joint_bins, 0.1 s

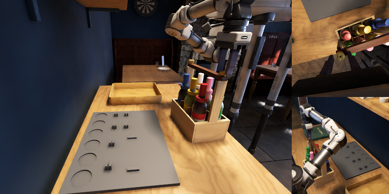R joints -11 114 -79 91 115 -100 111, 485 440 314, 0 -1 -100, -8 -100 1, 42. Torso joints 690. Base. Camera 843 896 427, -16 -90 -40, -99 17 2

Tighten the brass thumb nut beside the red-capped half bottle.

128 129 129 127 129 127 128 98 128 128 128 128
